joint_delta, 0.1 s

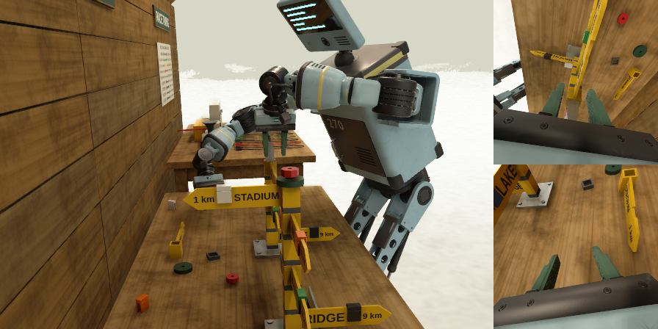R joints 91 38 -89 69 125 -47 102, 584 -149 78, 8 72 -69, 99 -11 0, 58. L joints 125 48 -88 94 108 -92 116, 518 229 341, -8 -22 -97, 93 -37 0, 39. Torso joints 409. Base. Camera 1103 1367 610, -39 -89 -23, -91 41 -4

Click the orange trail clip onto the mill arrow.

R497498500497501503501500 L521546514468513444437507 T501 B500500500
